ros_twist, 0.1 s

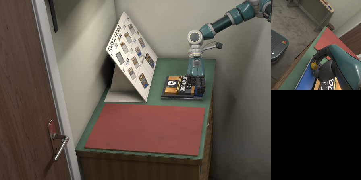R 380 -337 37, 0 8 -100, 3 100 8, 15, tips 10 32 123, 25 61 125, 7 63 125, -10 43 56, -22 42 51. Base. Camera 476 1348 1096, 9 -85 -52, -99 -6 -9

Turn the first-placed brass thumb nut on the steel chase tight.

twist: {linear: {x: 0.000, y: 0.000, z: 0.000}, angular: {x: 0.00, y: 0.02, z: -0.92}}
gripper: {position: 0.000}
thumb: {thumb_x: 0.015, thumb_y: 0.000, thumb_z: 0.000}
index: {index_x: 0.000, index_y: 0.000, index_z: 0.000}
middle: {middle_x: 0.000, middle_y: 0.000, middle_z: 0.000}
ring: {ring_x: 0.000, ring_y: 0.000, ring_z: 0.000}
little: {little_x: 0.000, little_y: 0.000, little_z: 0.000}
cmd_vel: {linear: {x: 0.000, y: 0.000}, angular: {z: 0.00}}
